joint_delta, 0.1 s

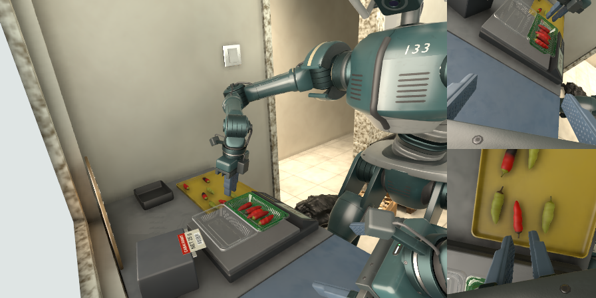R joints 72 54 -86 112 -114 91 124, 430 -268 64, 9 -20 -97, -91 -41 0, 20. L joints 43 44 -41 86 112 -76 131, 485 147 131, -5 -85 -52, -94 -14 32, 110. Torso joints 329. Base. Camera 780 341 438, -47 -82 -32, -84 52 -12

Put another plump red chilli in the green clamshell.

R497501499494497495496500
